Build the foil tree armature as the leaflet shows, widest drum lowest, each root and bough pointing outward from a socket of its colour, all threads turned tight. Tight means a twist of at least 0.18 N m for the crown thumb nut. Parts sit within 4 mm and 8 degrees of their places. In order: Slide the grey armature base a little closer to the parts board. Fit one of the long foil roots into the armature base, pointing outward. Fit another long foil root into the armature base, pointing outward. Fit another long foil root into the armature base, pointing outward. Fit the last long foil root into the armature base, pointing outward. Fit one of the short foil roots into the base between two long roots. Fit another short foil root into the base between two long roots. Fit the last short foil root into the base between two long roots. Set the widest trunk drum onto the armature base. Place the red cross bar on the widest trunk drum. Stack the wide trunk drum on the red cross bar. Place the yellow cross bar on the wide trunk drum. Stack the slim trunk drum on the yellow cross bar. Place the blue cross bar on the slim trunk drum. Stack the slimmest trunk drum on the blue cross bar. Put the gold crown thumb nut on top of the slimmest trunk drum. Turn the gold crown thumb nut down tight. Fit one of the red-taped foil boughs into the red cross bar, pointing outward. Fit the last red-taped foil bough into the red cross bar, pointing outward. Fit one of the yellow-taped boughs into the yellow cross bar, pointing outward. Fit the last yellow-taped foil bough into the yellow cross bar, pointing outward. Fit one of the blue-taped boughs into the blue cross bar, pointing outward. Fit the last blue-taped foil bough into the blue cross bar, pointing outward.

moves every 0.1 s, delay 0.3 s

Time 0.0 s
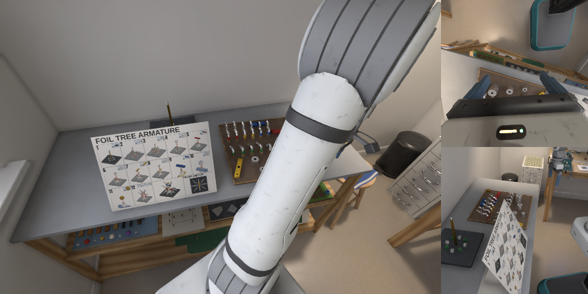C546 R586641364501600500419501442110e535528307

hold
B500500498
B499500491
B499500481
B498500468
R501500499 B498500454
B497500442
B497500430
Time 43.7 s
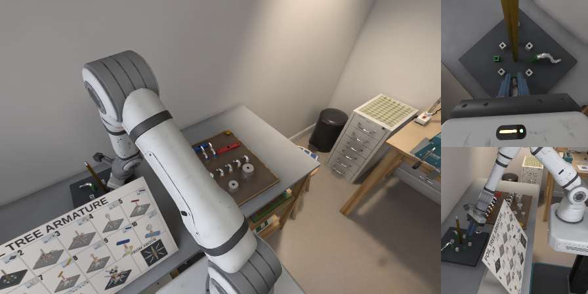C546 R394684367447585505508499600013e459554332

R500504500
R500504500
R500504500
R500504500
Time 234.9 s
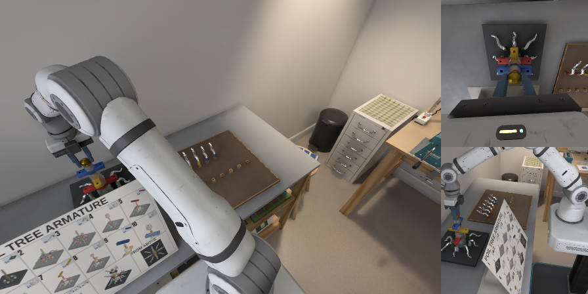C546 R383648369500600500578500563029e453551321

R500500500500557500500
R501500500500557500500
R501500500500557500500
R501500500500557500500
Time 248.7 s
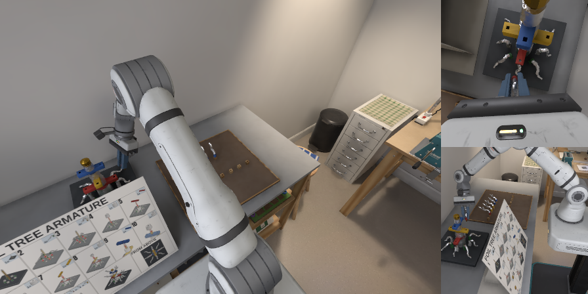C546 R402669382474591468423501564013e463560343

R498502498
hold
hold
hold
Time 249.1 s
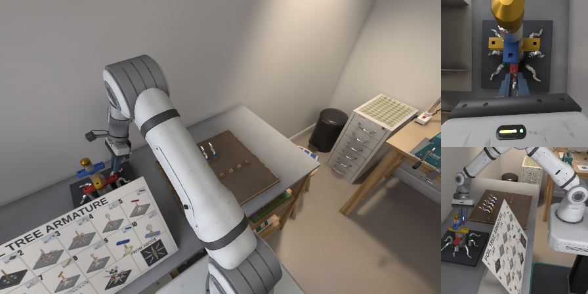C546 R397670380470591473434500576013e462558340

R496500495
R492501491501500500500
R491502490
R493503493501500501500
R496503495
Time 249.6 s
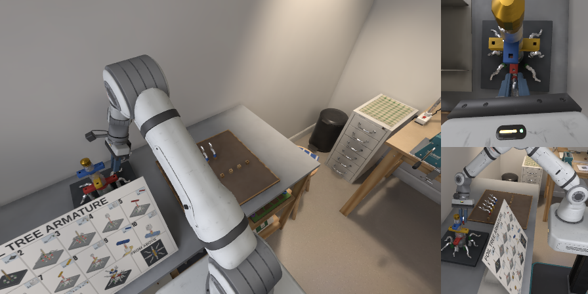C546 R396670379469591473434500575013e461558340

R497503497
R499503498
R500504500
R501505500
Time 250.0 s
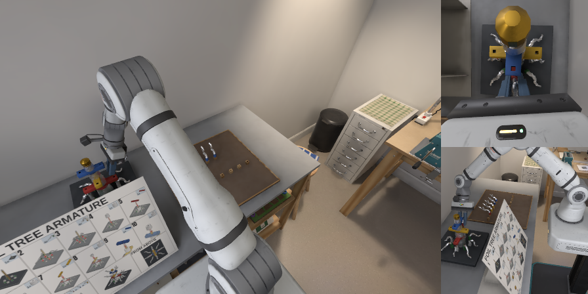C546 R393671376469591474434499575013e459558338

R500505500
R500505500
R500504500
R500503500
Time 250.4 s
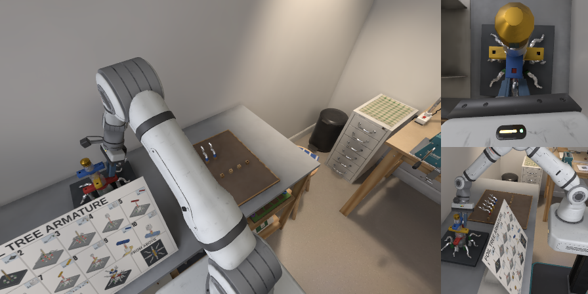C546 R393673376469591474434499575013e459559339

hold
hold
R500499500
hold
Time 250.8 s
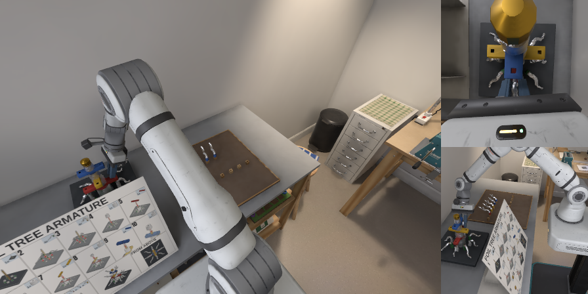C546 R393675376469591474434499575013e458560339

R500500500
R500503500
R500505500
R500505500
R500503500500500500512
hold
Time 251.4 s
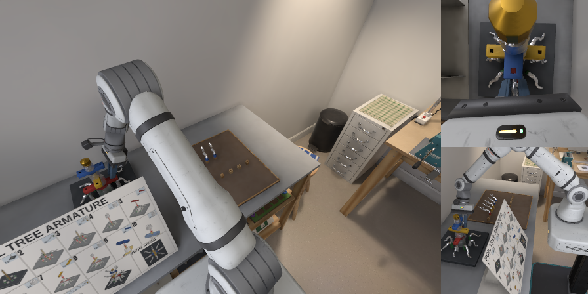C546 R393676376469591474434499575013e458560339

hold
hold
hold
hold
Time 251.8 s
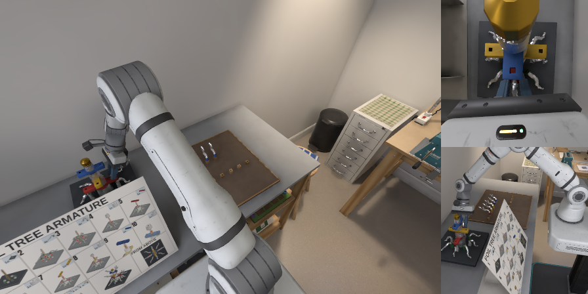C546 R393677376469591474434499575023e458561340

R502496501
R504488503
R507481505500499500500
R508477506501497500500
R509474507502494501500
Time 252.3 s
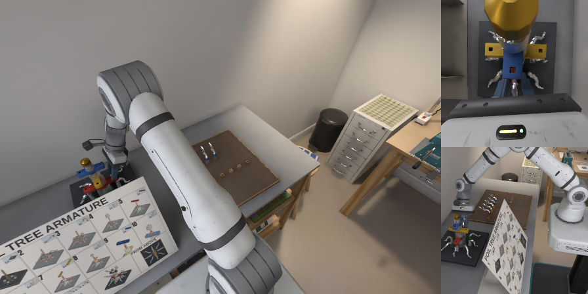C546 R393676376469591474434499575025e458561340

R511468508503490502500
R514467508503486502500
R517471507503483501500
R523482506503479500500
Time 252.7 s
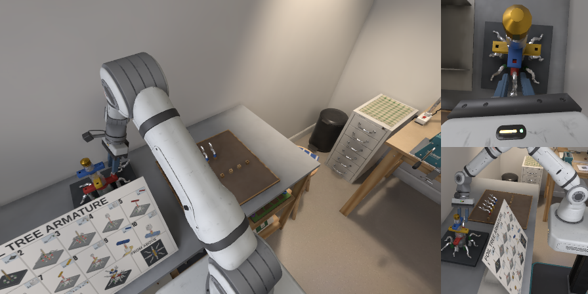C546 R396666379469592474430497572025e462557338

R531492508503476500500
R541504510503473499503
R548513511502470498500
R552520511501469498500
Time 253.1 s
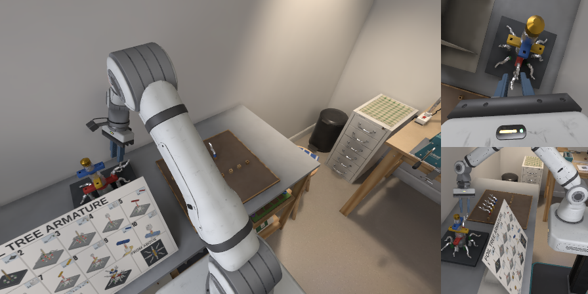C546 R404656382475592471414493551025e467552337

R553523511500469497500
R553524511499468497500
R552525510498468496500
R551525510497469496500
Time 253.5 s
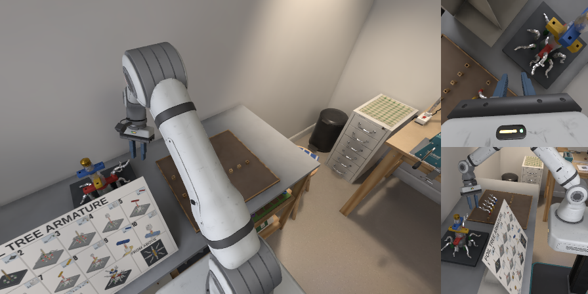C546 R424662386490594466401494513028e471553342

R549524509496469496500
R544522508496470497500
R535521507496471497500
R524519505496476497500
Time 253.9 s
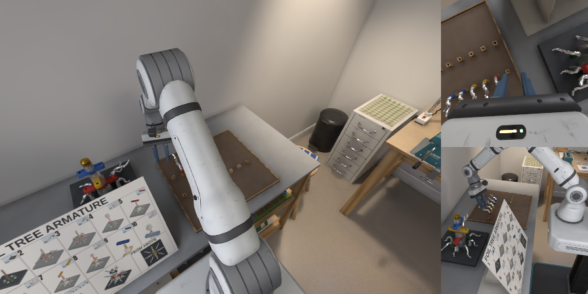C546 R442671390508593463403498475028e473558348

R512518503497485497500
R504513501499493499500
R501506500500497500500
hold
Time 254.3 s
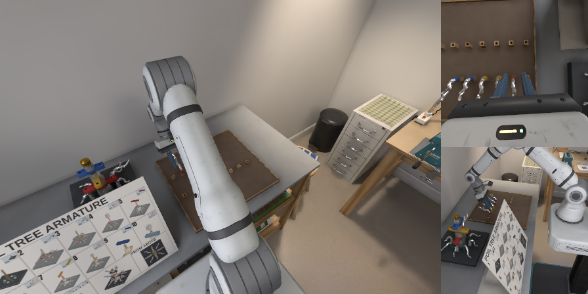C546 R457680393527589464422499437028e473564353

hold
hold
hold
R500506501
R500512502500501500500
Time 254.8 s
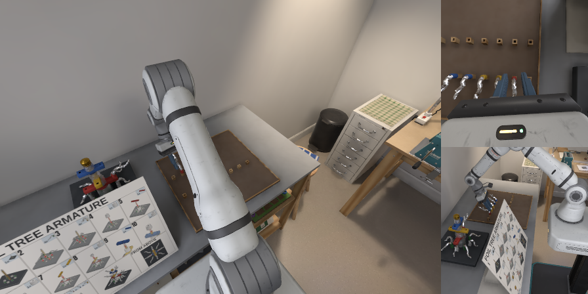C546 R458683394529589465425499434028e472566355

R501517502
R501517501
R501516500
R500513500
R500509500
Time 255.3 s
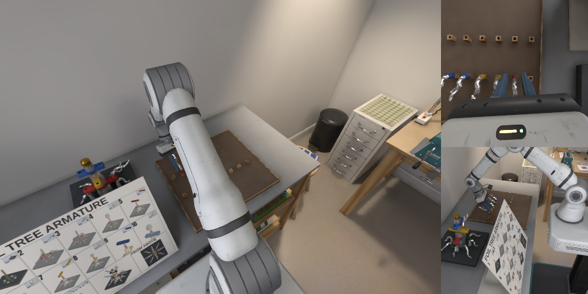C546 R458687394529589465424499435028e472569356

hold
R500501500
hold
R500500500500501500484
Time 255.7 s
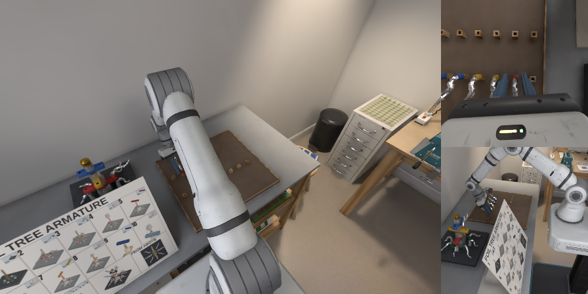C546 R458692394529589465424499435028e471573358

hold
hold
hold
hold
hold
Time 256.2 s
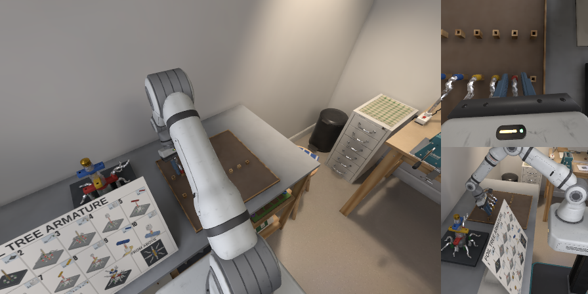C546 R458693394529589465424499436023e471573358

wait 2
R500497500
R500493500
R500490500
R500488500
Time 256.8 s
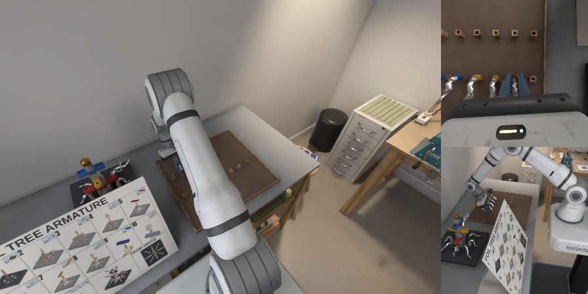C546 R458693394529589465424499436013e471573358

R500485500500499500500
R498481501500498500500
R493478501501494500500
R486477501501489501500
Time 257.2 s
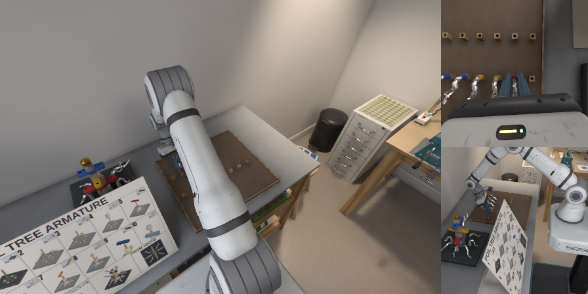C546 R458690394529589464424499436013e471571357

R472475502501484501500
R460472503501481502500
R451472503501480502500
R449473502502481502500
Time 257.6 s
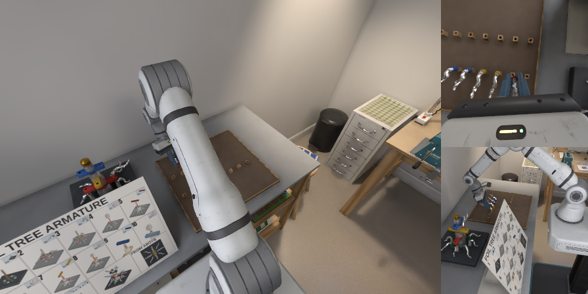C546 R454680395531590469431499428013e471566354

R448475501502482502500
R446476501502482502500
R446478499502482502500
R445480497502482503500
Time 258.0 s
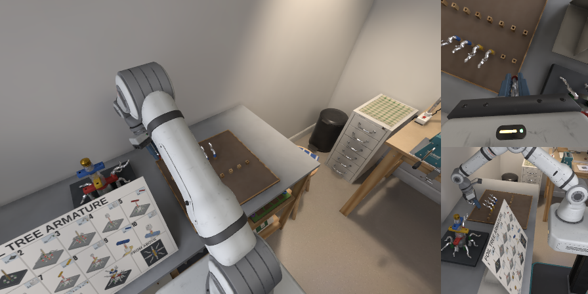C546 R435669396536591480453499412013e462565347

R444484493502483503500
R444487490502482503500
R444490486502482502500
R444492484502482502500
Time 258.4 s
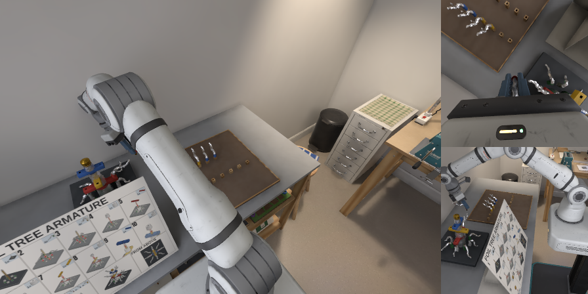C546 R412660395537593492476501403013e453567341

R444495481503481502500
R445499479503480502500
R448505475502480502500
R453511472502480501500
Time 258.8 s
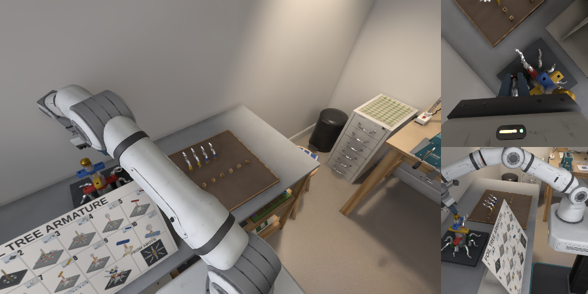C546 R393656390536593502498503400013e442574335

R463516468501480500500
R473520464500480499500
R487521462499480497500
R498520463499481496500
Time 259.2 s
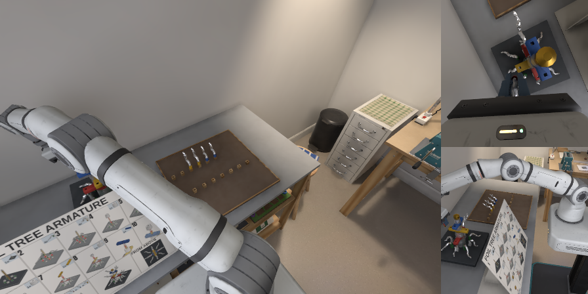C546 R370659378531594516529506404013e432582326

R506515468499482495500
R511510476499483495500
R511508488499488496500
R509507498499493498500
